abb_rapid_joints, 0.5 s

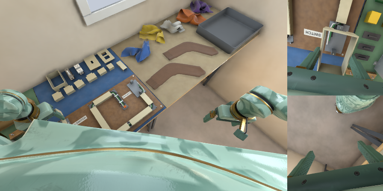R joints 58 71 -94 129 -146 83 -140, 276 -299 114, -1 0 -100, 0 100 0, 110. L joints 25 98 -79 131 66 -53 111, 174 422 103, 0 1 -100, -73 69 0, 72. Torso joints 467. Base. Camera 92 8 644, 45 6 -89, 14 -99 0
T_ROB_R: MoveAbsJ [58.2,71.1,-93.7,129.1,-146.4,83.4,-139.8], vmax, fine, tool0;
T_ROB_R: g_MoveTo 110.0;
T_ROB_L: MoveAbsJ [25.5,98.3,-78.9,131.5,65.6,-53.4,111.1], vmax, fine, tool0;
T_ROB_L: g_MoveTo 71.7;
Set_torso [467.5];
Set_base [0.0,0.0,0.0];

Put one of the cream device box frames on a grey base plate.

T_ROB_L: MoveAbsJ [24.6,97.1,-80.2,132.2,62.0,-53.5,114.3], vmax, fine, tool0;
T_ROB_L: g_MoveTo 61.9;
